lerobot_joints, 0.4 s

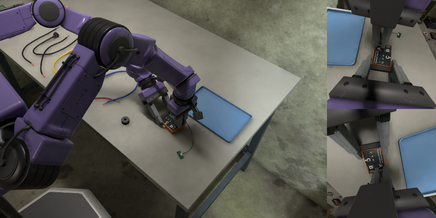R joints 126 -11 -6 88 30 -46 -85, 550 -221 837, 0 0 -100, 100 -3 0, 11. L joints 101 -10 32 63 47 -38 80, 539 -158 824, -2 -77 -64, -100 3 0, 54. Torso joints 724. Camera 65 -636 1666, 44 46 -77, 74 -67 2
{"right_j1.pos": 126.3, "right_j2.pos": -10.7, "right_j3.pos": -5.9, "right_j4.pos": 88.0, "right_j5.pos": 29.7, "right_j6.pos": -46.2, "right_j7.pos": -84.7, "right_grip.pos": 11, "left_j1.pos": 100.6, "left_j2.pos": -9.8, "left_j3.pos": 32.1, "left_j4.pos": 63.1, "left_j5.pos": 47.2, "left_j6.pos": -38.2, "left_j7.pos": 80.4, "left_grip.pos": 58, "t1.pos": 724.4}

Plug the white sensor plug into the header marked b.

{"right_j1.pos": 126.4, "right_j2.pos": -10.7, "right_j3.pos": -6.0, "right_j4.pos": 87.9, "right_j5.pos": 29.7, "right_j6.pos": -46.5, "right_j7.pos": -84.5, "right_grip.pos": 54, "left_j1.pos": 100.3, "left_j2.pos": -10.3, "left_j3.pos": 31.6, "left_j4.pos": 62.6, "left_j5.pos": 47.0, "left_j6.pos": -38.1, "left_j7.pos": 80.7, "left_grip.pos": 47, "t1.pos": 724.1}
